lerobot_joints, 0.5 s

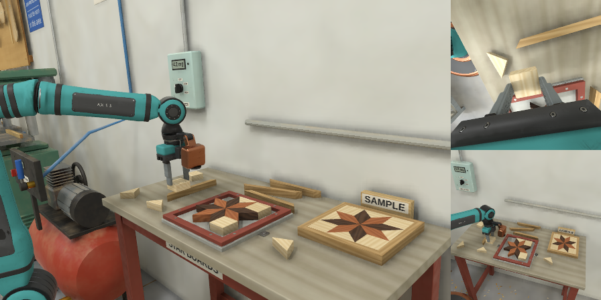R joints 0 -10 111 1 78 66, 551 3 945, 0 1 -100, 92 40 1, 53. Camera 397 -1138 1291, 26 94 -22, 96 -29 -7
{"j1.pos": 0.0, "j2.pos": -10.0, "j3.pos": 111.3, "j4.pos": 0.8, "j5.pos": 78.5, "j6.pos": 66.4, "grip.pos": 49}

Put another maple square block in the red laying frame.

{"j1.pos": 14.0, "j2.pos": -7.1, "j3.pos": 110.0, "j4.pos": 0.4, "j5.pos": 76.9, "j6.pos": 51.4, "grip.pos": 39}
